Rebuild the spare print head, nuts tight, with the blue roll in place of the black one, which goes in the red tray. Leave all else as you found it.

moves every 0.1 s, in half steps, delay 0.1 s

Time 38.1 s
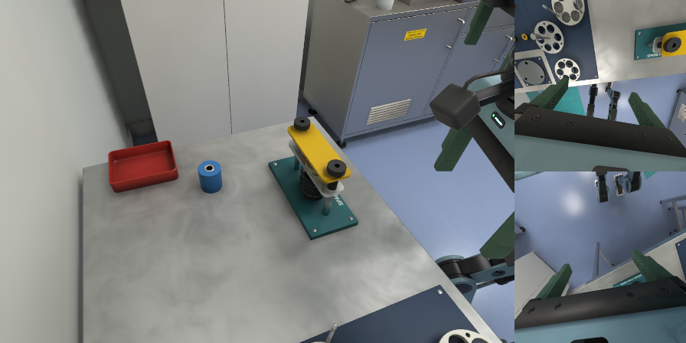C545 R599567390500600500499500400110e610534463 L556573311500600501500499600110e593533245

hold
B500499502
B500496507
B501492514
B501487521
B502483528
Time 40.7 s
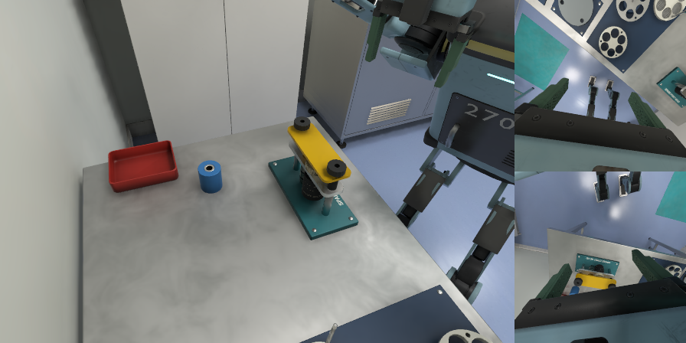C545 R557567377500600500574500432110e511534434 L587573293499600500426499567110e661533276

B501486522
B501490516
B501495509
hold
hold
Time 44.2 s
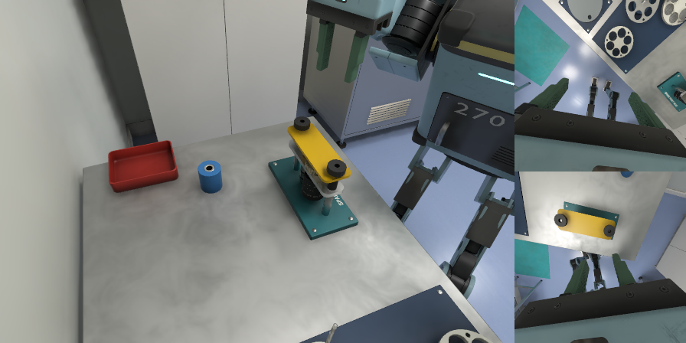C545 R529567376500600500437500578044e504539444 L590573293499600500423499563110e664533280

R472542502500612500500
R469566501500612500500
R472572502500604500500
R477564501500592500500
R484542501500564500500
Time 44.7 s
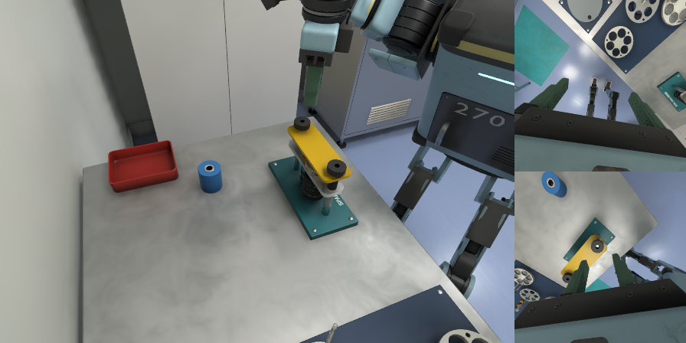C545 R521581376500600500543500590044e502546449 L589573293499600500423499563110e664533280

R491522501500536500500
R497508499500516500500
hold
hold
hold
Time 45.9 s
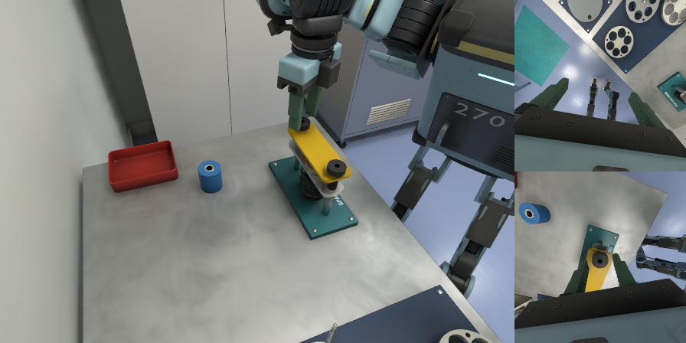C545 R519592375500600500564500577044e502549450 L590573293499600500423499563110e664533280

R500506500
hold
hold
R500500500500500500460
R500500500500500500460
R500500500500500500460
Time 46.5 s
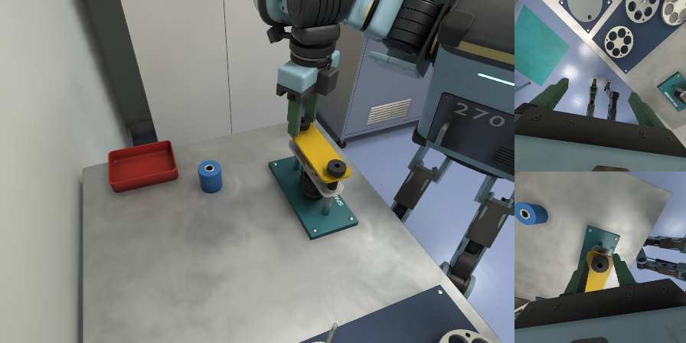C545 R519593375500600500564500577037e502550450 L590573293499600500423499563110e664533280

R500500500500500500470
hold
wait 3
R500500500500472500500
R500500500500442500500
R500500500500414500500
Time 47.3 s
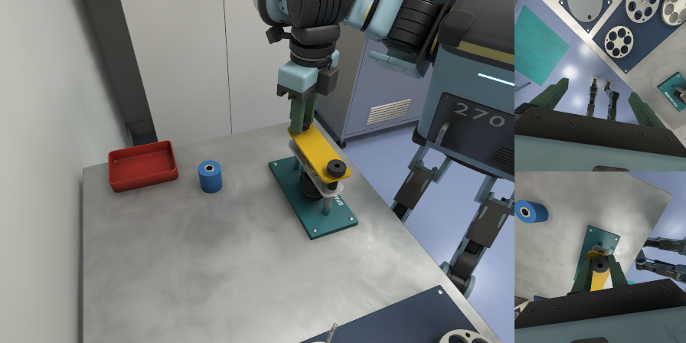C545 R519593375500600500558500582028e502550450 L590573293499600500423499563110e664533280

R500500500500394500500e499504498
R500500500500386500500
R500500500500384500500
R500500500500382500500e499504498
R500500500500382500500
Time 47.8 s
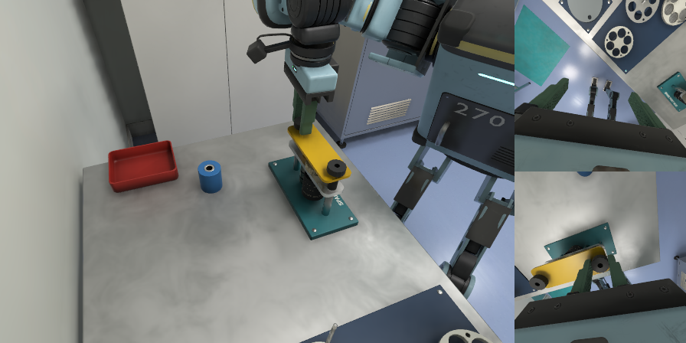C545 R519593375500600500456500590028e501552449 L590573293499600500423499563110e664533280

R500500500500382500500
R501500502500382500500
R501500502500384500500e499506498
R500500500500382500500
R500500500500382500500
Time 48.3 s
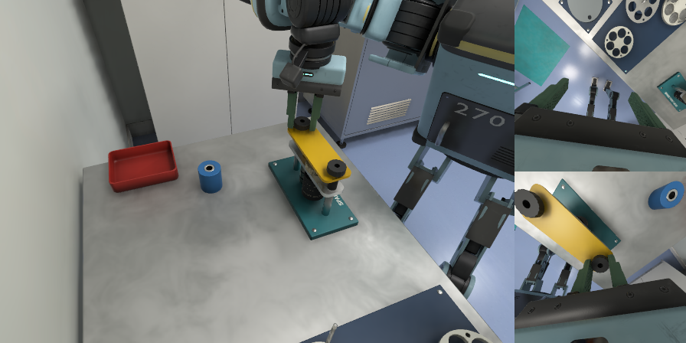C545 R519593375500600500401500512028e501554449 L590573293499600500423499563110e664533280

R500500500500384500500e499502496
R500500500500384500500
R500500500500382500500
R500500500500382500500e499504498
R500500500500382500500
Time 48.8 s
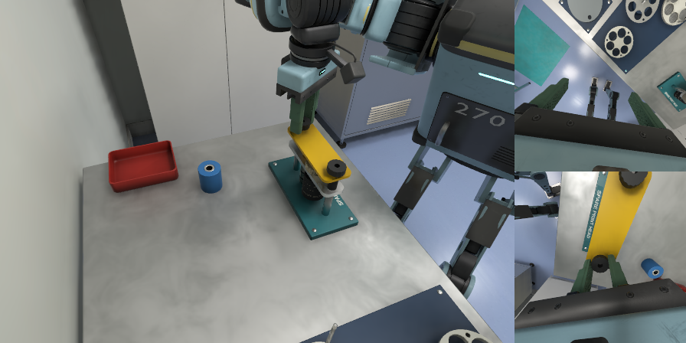C545 R519593375501600500454501411028e500556448 L590573293499600500423499563110e664533280

R500500500500382500500
R500500500500384500500
R500500500500384500500e498506501
R500500500500382500500
R500500500500382500500
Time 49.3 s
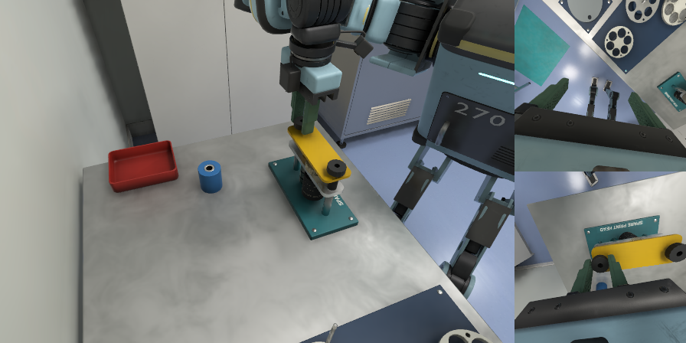C545 R519593375500600500559500419028e499558447 L590573293499600500423499563110e664533280

R500500500500386500500e499502503
R500500500500406500500
R500500500500428500500
R500500500500460500500
hold
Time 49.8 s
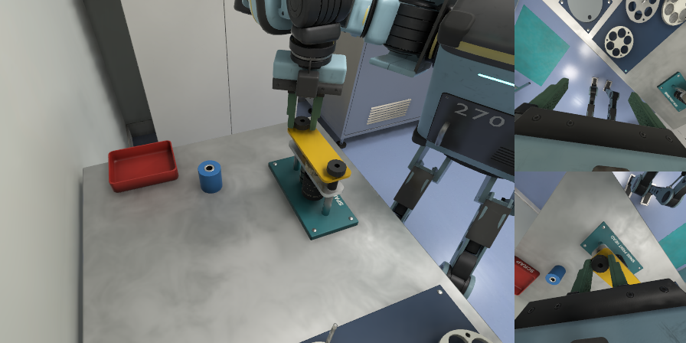C545 R519593375500600500599500488028e499559447 L590573293499600500423499563110e664533280

hold
R500500500500500500510
hold
hold
hold
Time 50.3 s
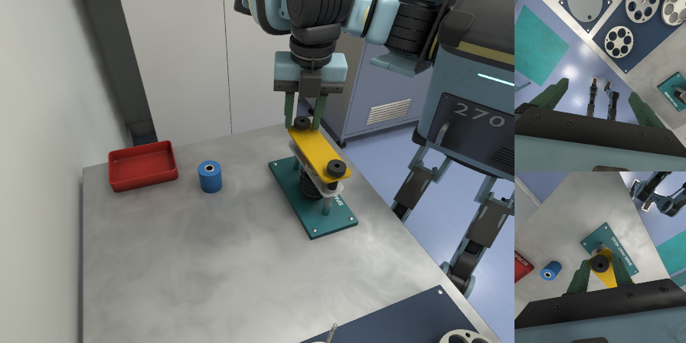C545 R519593375500600500600500494038e499559447 L590573293499600500423499563110e664533280

R500500500500504500500
R500500500500526500500
R500500500500556500500
R500500500500584500500
R500500500500604500500e502490503
R500500500500616500500
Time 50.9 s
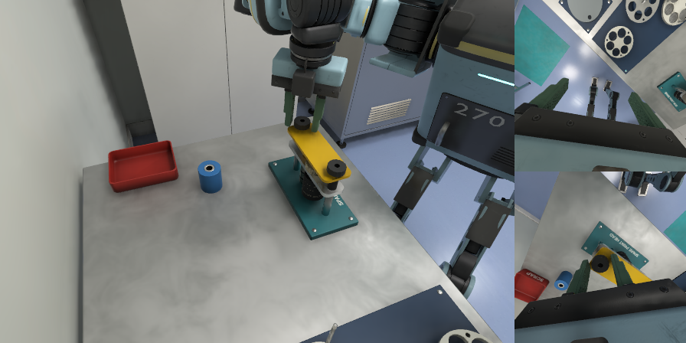C545 R519593375500600501585500447038e499558447 L590573293499600500423499563110e664533280

R500498500498618501500
R500500500500616500500e502490503
R500500500500616500500
R500500500500616500500
R500500500500616500500e501496502
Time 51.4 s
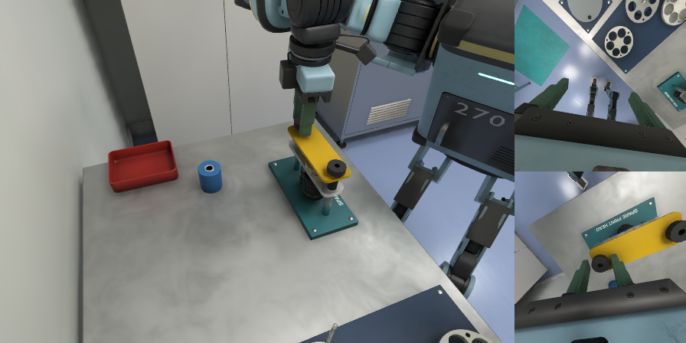C545 R519593375500600501503501400038e500556448 L590573293499600500423499563110e664533280

R500500500500618500500
R502500499498618501500e502492503
R502500499498616501500
R500500500499618498500e503490505
R498500501499618498500
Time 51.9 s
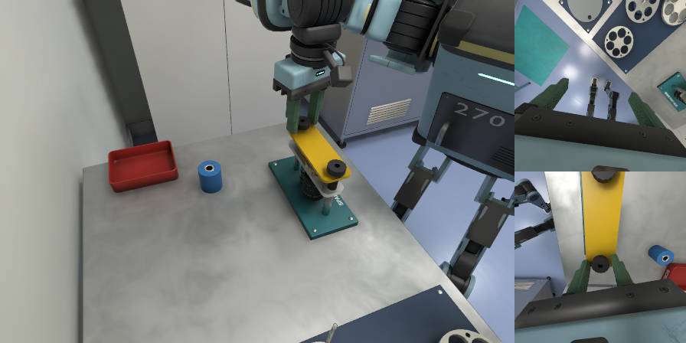C545 R519593375500600500407500462038e500554449 L590573293499600500423499563110e664533280

R500500500500618500500
R500500500500616500500e503490501
R500500500500616500500
R500498500500618500500
R500500500500616500500e503490501
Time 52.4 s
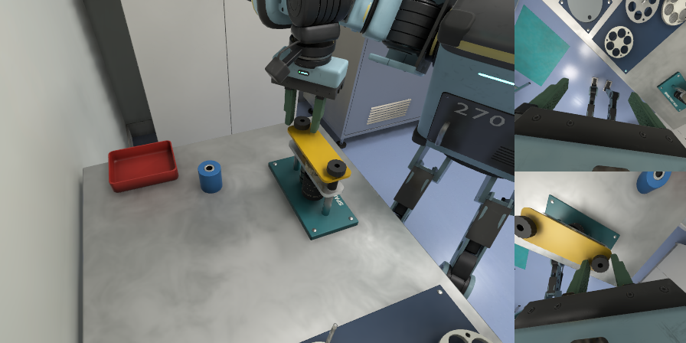C545 R519593375500600500425500566038e501553449 L590573293499600500423499563110e664533280

R500500500500616500500
R500500500500618500500
R500500500500618500500e503490501
R500500500500612500500
R500500500500594500500
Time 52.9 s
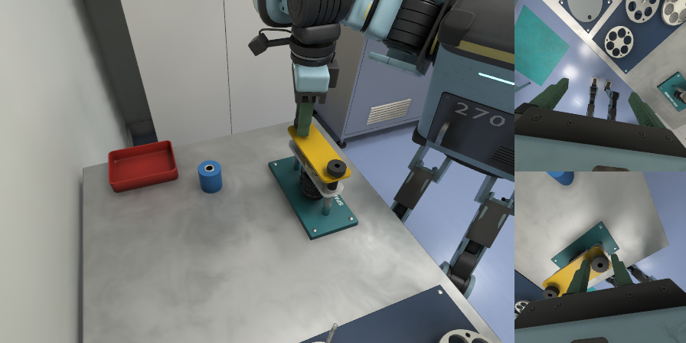C545 R519593375500600500515500599038e501551450 L590573293499600500423499563110e664533280

R500500500500572500461
R500500500500540500500
hold
hold
R500500500500494500500
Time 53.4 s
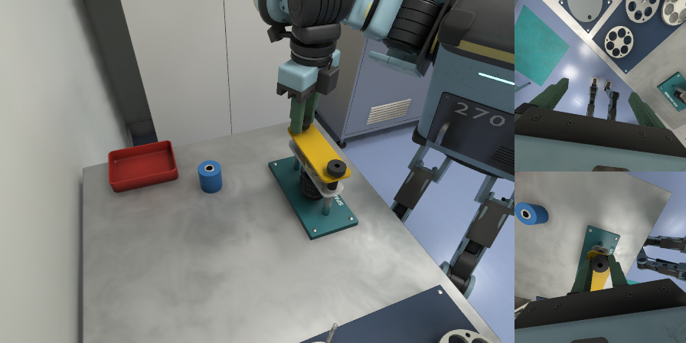C545 R519593375500600500564500577028e502550450 L590573293499600500423499563110e664533280

R500500500500472500500e501496502
R500500500500446500500
R500500500500416500500
R500500500500394500500
R500500500500384500500e499506498
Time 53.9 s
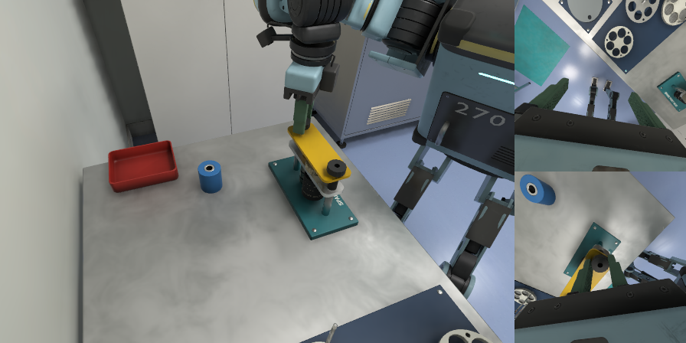C545 R519593375500600500530500595028e501551450 L590573293499600500423499563110e664533280

R500500500500384500500
R500500500500384500500
R500500500500382500500e499504498
R500500500501382502500
R500500500501382502500
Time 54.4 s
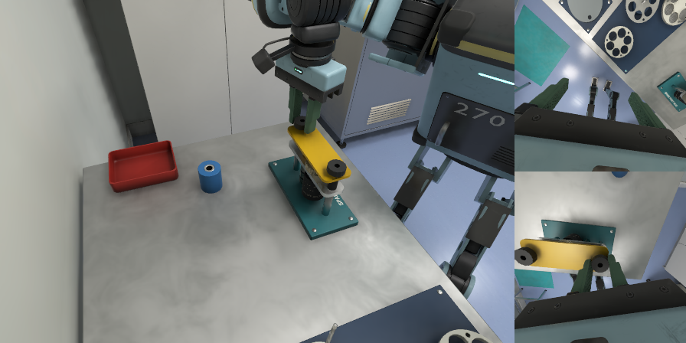C545 R519593375500600500422501562028e501553449 L590573293499600500423499563110e664533280

R500500500500382500500
R500500500500384500500e499504498
R500500500501384502500
R500500500501384502500
R500500500500382500500e498506501
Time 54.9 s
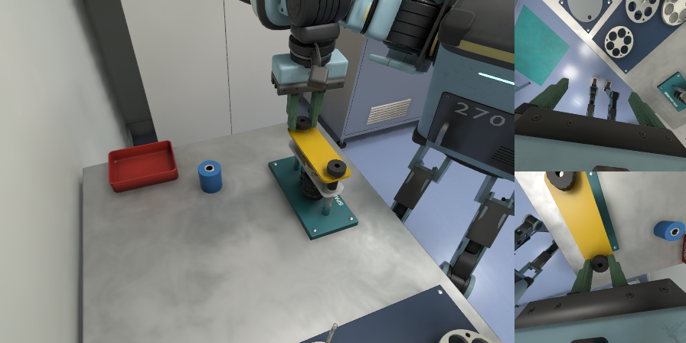C545 R519593375501600500409501458028e500555448 L590573293499600500423499563110e664533280

R500500500500382500500
R500500500500382500500
R500500500500384500500e499504498
R500500500500384500500
R500500500500382500500
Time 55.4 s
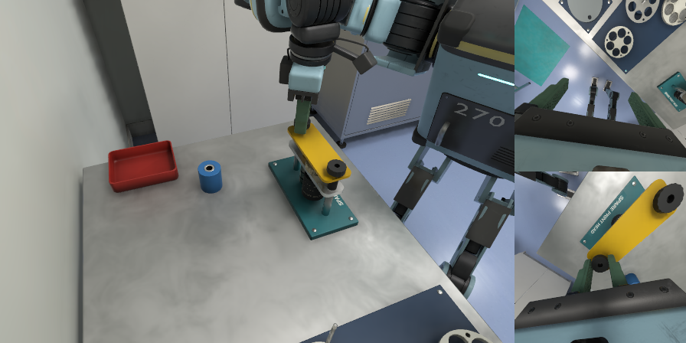C545 R519593375500600500496501400028e500557448 L590573293499600500423499563110e664533280

R500500500500382500500e499504498
R500500500500382500500
R500500500500382500500
R500500500500386500500
R500500500500406500500e499502503
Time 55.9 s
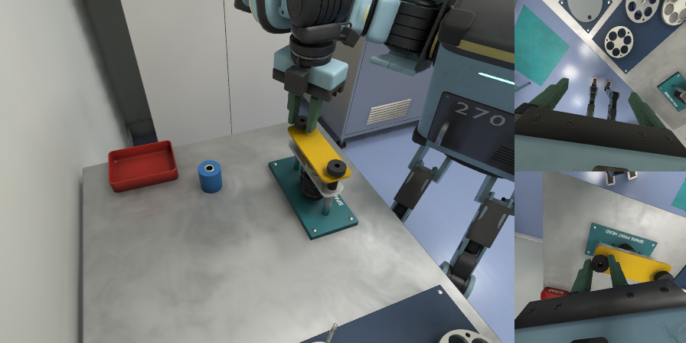C545 R519593375500600500588500452028e499559447 L590573293499600500423499563110e664533280

R500500500500430500500
R500500500500462500500
R500500500500486500500
hold
hold
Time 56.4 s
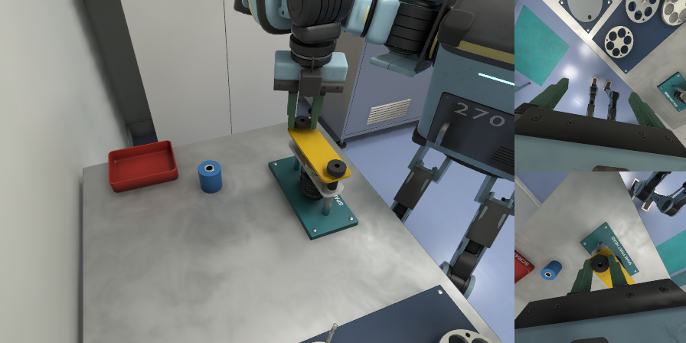C545 R519593375500600500600500494028e499559447 L590573293499600500423499563110e664533280

R500500500500500500510
hold
hold
hold
R500500500500506500500
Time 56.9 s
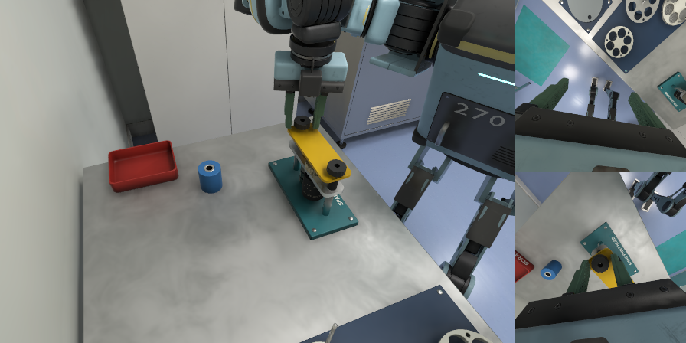C545 R519593375500600500600500494038e499559447 L590573293499600500423499563110e664533280

R500500500500528500500
R500500500500554500500
R500500500500584500500
R500500500500606500500e502490506
R500500500500614500500
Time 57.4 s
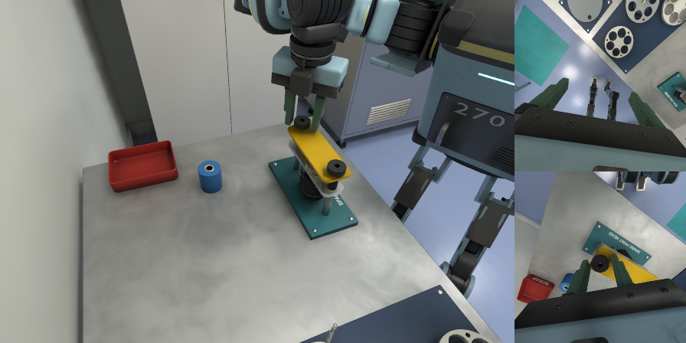C545 R519593375500600501578500438038e500558447 L590573293499600500423499563110e664533280

R500500500500616500500
R500500500500618500500
R500500500500618500500e502492506
R500500500498616501500
R501500502498616501500
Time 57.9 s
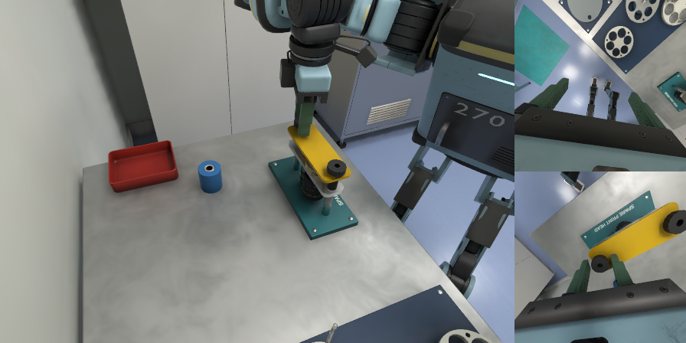C545 R519593375500600500481500402038e500556448 L590573293499600500423499563110e664533280

R500500500499616498500e503490508
R500500500499618498500
R500498500500618500500
R500500500500616500500e503490501
R500500500500616500500
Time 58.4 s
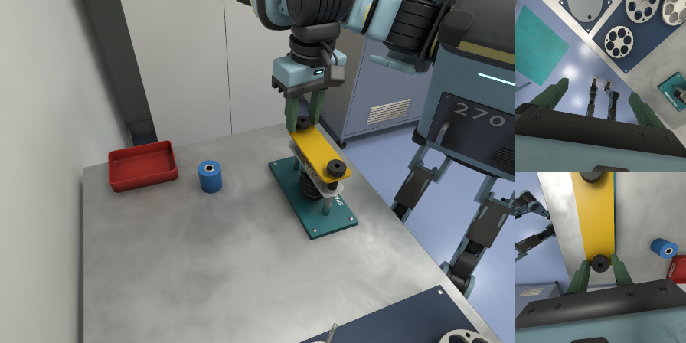C545 R519593375500600500404500473038e500554449 L590573293499600500423499563110e664533280

R502500499500616500500
R500500500500616500500
R500500500500618500500e503490501
R500500500500618500500
R500500500500616500500
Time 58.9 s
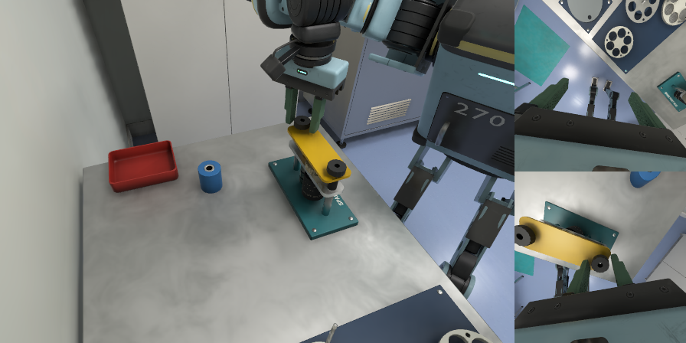C545 R519593375500600500425500566038e501553449 L590573293499600500423499563110e664533280

R500500500500616500500e502492503
R500500500500618500500
R500500500500616500500e504488502
R500500500500612500500
R500500500500596500500
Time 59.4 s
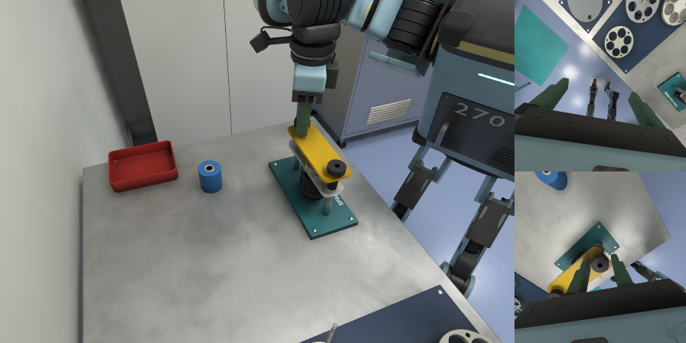C545 R519593375500600500534500594038e502550450 L590573293499600500423499563110e664533280

R500500500500572500461
R500500500500540500500
hold
hold
R500500500500494500500
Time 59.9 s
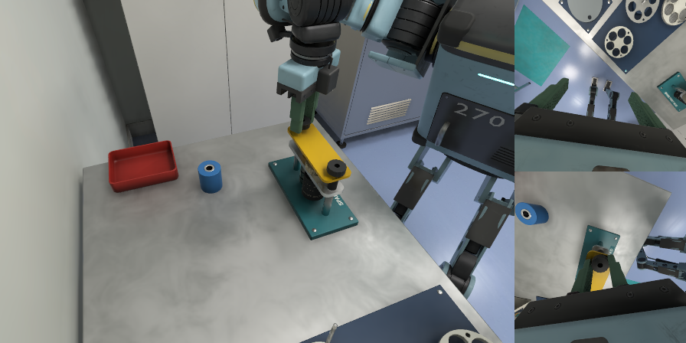C545 R519593375500600500564500577028e502550450 L590573293499600500423499563110e664533280

R500500500500472500500
R500500500500446500500e501496502
R500500500500416500500
R500500500500394500500
R500500500500386500500
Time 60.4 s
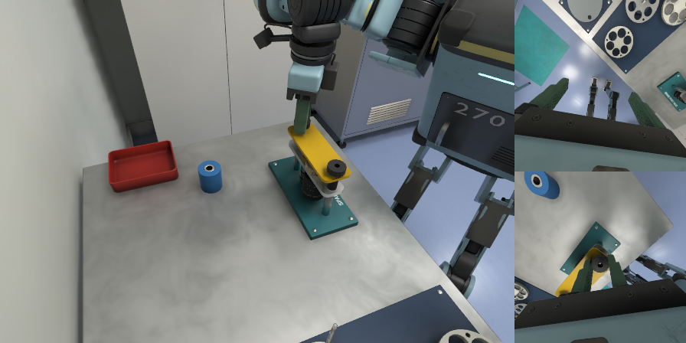C545 R519593375500600500509500600028e501551450 L590573293499600500423499563110e664533280

R500500500500384500500e498506501
R500500500500384500500
R500500500500382500500
R500500500500382500500e499504498
R500500500500384500500
